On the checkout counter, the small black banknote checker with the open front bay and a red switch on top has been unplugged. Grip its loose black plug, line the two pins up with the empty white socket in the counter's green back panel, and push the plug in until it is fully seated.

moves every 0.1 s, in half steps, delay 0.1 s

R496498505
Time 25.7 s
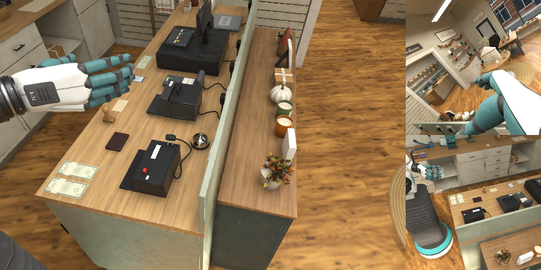C547 R454567354529521594596488473096t515488623i521606624m504606625r487607622l472604602e423573240

hold
Ri501500500r500489501l500498501
Ri502500500m501500500r500458494l502476507
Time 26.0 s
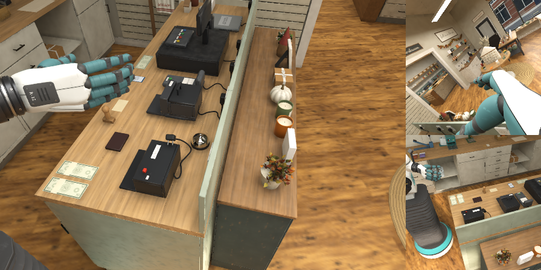C547 R454567354529521594596489473096t515488623i521606624m504606625r487604622l472604603e423573240

Ri502500500m502500500r502437467l506446496
Rm502500500r503450448l507439468
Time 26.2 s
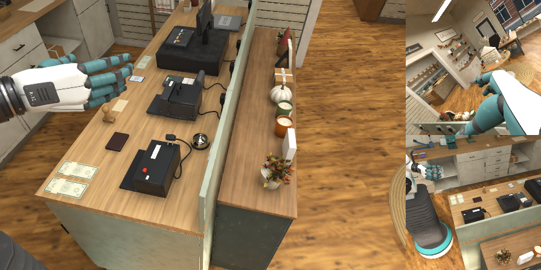C547 R454567354529521594596489473096t515488623i523605624m505606625r488561613l474576609e423573240

Rr502478457l505462455
Rl501489465
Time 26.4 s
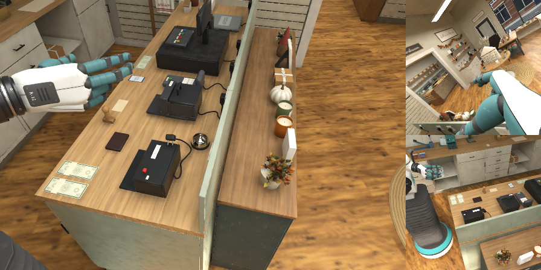C547 R454567354529521594596489473096t515488623i523605624m506606625r490540580l478541586e423573240

Rl500500486
Rr500500498l501500496
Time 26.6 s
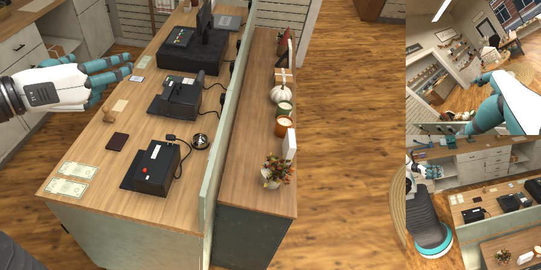C547 R454567354529521594596489473096t515488623i523606624m506606625r490539570l478538563e423573240

R498500505r500500498l501500498
R498510505r500500498e513522502
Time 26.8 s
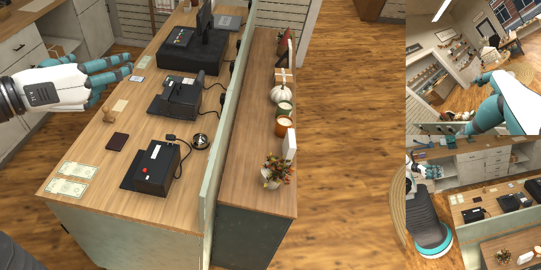C547 R454567354529521594596488473096t515488623i523606624m506606625r490539569l479538562e423573241

R498522505r500500498e513536502
R497536506l500501499e511552503
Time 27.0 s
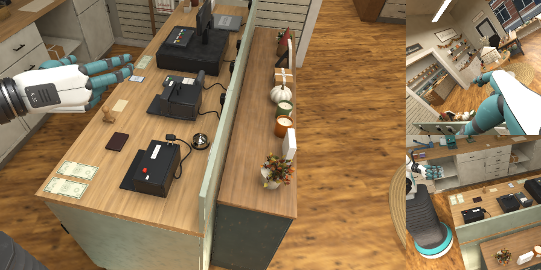C547 R454570354529521593596488473096t515488623i523606624m506606625r490539568l479538561e424576241

R498544505e514560504
R497556506r500501499l500501499e521568505
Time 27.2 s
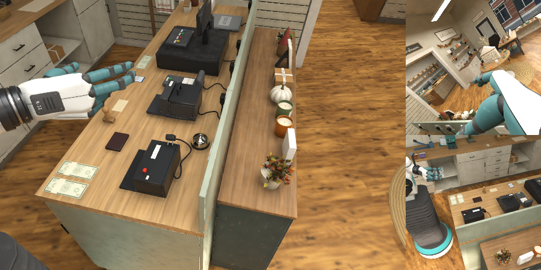C547 R454574355529521593596489473096t515488623i523606624m506606625r490539567l479538560e424581241

R498552505e521566505
R498544505e516562505
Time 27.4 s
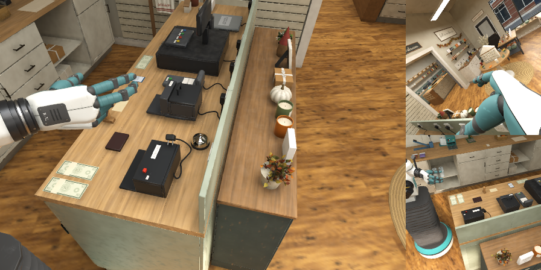C547 R454580355529521594596489473096t515488623i523606624m506606625r490540567l479539560e426587241

R497542504497500499500e514560504
R496542505e514562504
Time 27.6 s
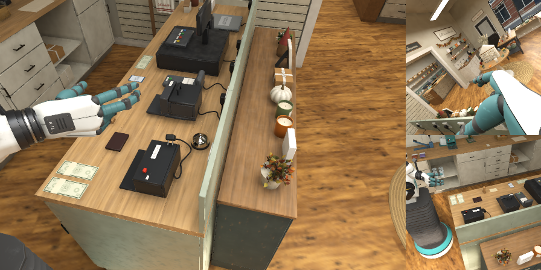C547 R454585355529521593596488473096t515488623i523606624m506606625r490540567l479539560e426592242

R496542505e516564505
R497540506e514562506
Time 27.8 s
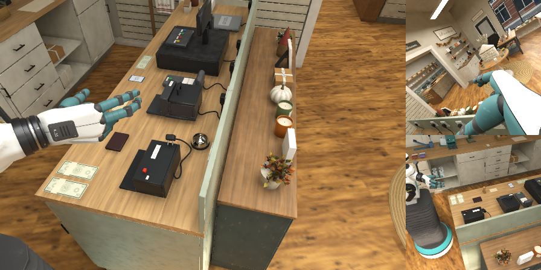C547 R454588355529522593596488473096t515488623i523606624m506606625r490540567l479539560e426595242

R498540505e516562505
R497542504e517564507
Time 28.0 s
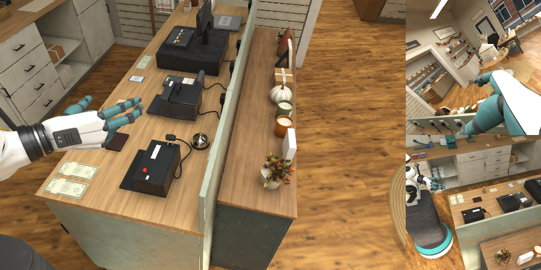C547 R454594355529522593596488473096t515488623i523606624m506606625r490540567l479539560e427603243

R497544504e519568506
R497540504e514566506
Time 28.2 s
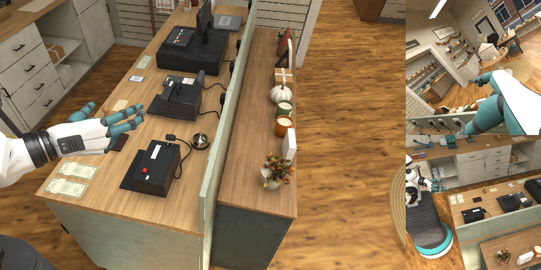C547 R454599355529522593596488473096t515488623i523606624m506606625r490540567l479539560e428609243

R497540504e514568506
R496542502e517572507
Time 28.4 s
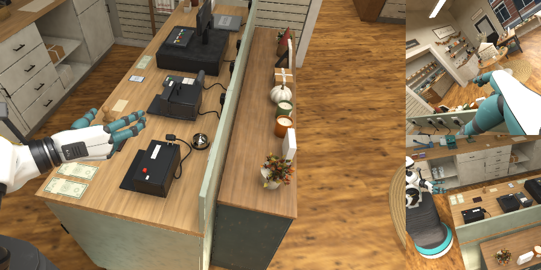C547 R454603355529522593596488473096t515488623i523606624m506606625r490540567l479539560e428615243

R496542502e519572506
R496540500e519572506
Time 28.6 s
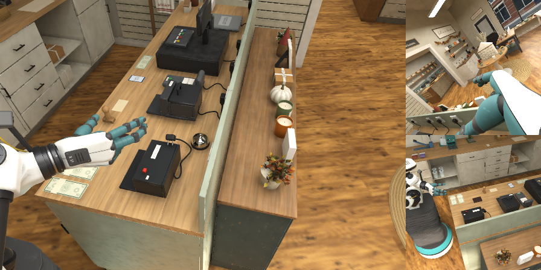C547 R454608355529522593596488473096t515488623i523606624m506606625r490540567l479539560e429621244

R496536500e513568507
R495526498e502558504
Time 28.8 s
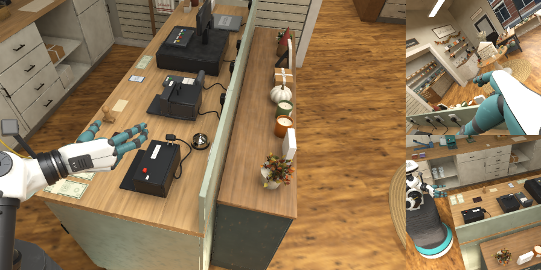C547 R454612355529522593596488474096t515488623i523606624m506606625r490540567l479539560e430628244

R496512497502500499500e504542503
R495498496
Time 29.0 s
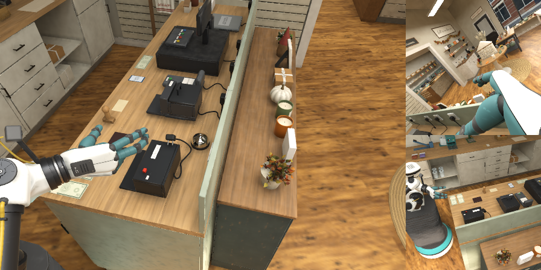C547 R454614355529521593596488473096t515488623i523606624m506606625r490540567l479539560e428632244

hold
hold
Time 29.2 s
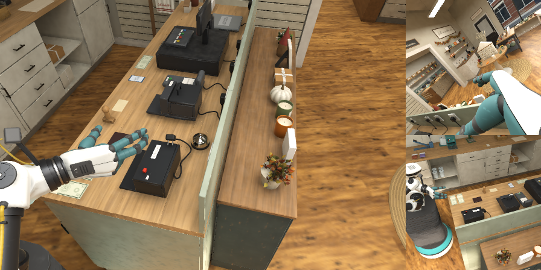C547 R454613354529521594596488473096t515488623i523606624m506606625r490540567l479539560e429632244

hold
hold
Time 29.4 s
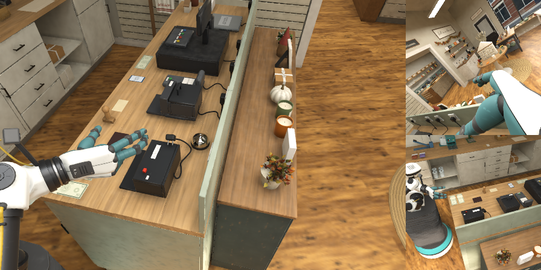C547 R454613354529521594596488473096t515488623i523606624m506606625r490540567l479539560e429632244

R489478522522484516500t500504501i500494501m500495500
R479454536543466534500t500512501i500485501m500488500
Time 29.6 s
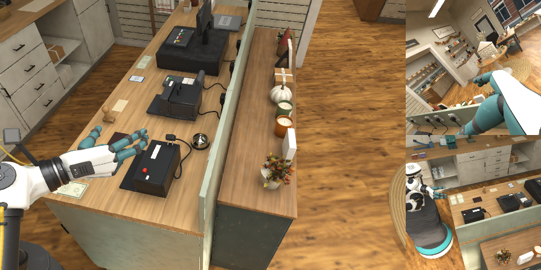C547 R453612355525518595597492476096t515489623i523604625m506605625r490540567l479539560e430633244

R475436538556456542500i501486501m500488500
R477432530556454542500t500513500i501489500m500488500
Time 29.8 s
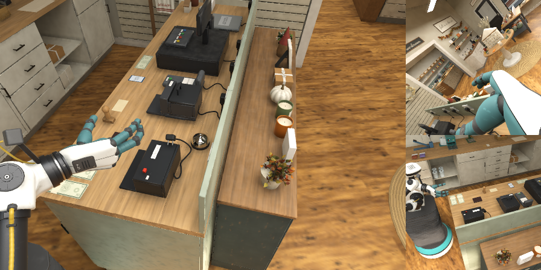C547 R451605359509502600599510491081t515498624i523592626m506596625r490540567l479539560e435637246

R480426522556456542500t500512500i500489500m500488500
R482422514555456543500t500512500i500491500m500488500
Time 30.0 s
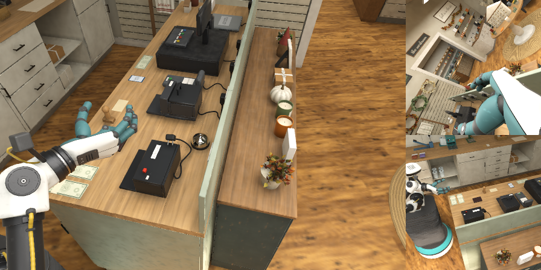C547 R448598362495483598596525509067t515505624i524586626m506589625r490540567l479539560e440641249

R488418504555456543500i500497500m500497500r500500499
R494416494555456543500t501527496i499488499m500488498r500500497l500500498
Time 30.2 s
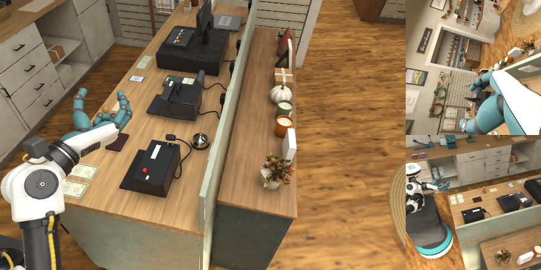C547 R447589362485463592589536529056t515511624i524582626m506583625r490540566l479539560e445645251

R504416486557456544500t500507500i500496500m500496500r500500499l500500499
R512414480556456542500t501522495i499487498m500486497r500500498l500500498
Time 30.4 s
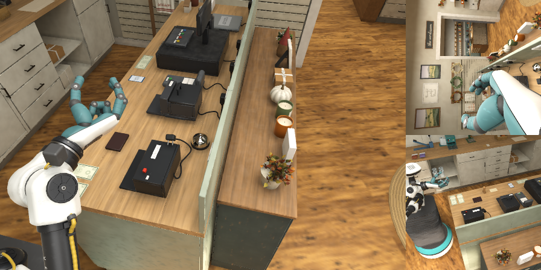C547 R447580360479444580577541549035t516526623i523575625m506577624r490540565l478539558e449649255

R523416470558454542500t499488501i500505500m500503501r500500501l500500501
R532418463558456542500m500505501
